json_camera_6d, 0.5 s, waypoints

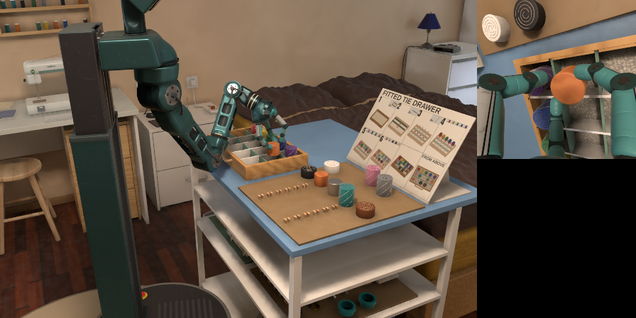R 139 -63 1700, 42 88 21, -83 29 47, 41, tips 0 -21 148, 29 17 151, -28 16 151. Base. Camera 724, -3 -92 -39
{"arm": {"position": [0.139, -0.063, 1.700], "rotation": [-0.355, 0.377, -0.856, -0.834, 0.286, 0.472], "gripper": 0.041, "thumb": [0.000, -0.021, 0.148], "index": [0.029, 0.017, 0.151], "middle": [-0.028, 0.016, 0.151]}, "base": [0.000, 0.000, 0.000]}

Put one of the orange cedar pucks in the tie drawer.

{"arm": {"position": [0.141, -0.023, 1.716], "rotation": [-0.355, 0.383, -0.853, -0.837, 0.276, 0.473], "gripper": 0.027, "thumb": [0.000, -0.021, 0.148], "index": [0.013, 0.007, 0.145], "middle": [-0.012, 0.007, 0.145]}, "base": [0.000, 0.000, 0.000]}
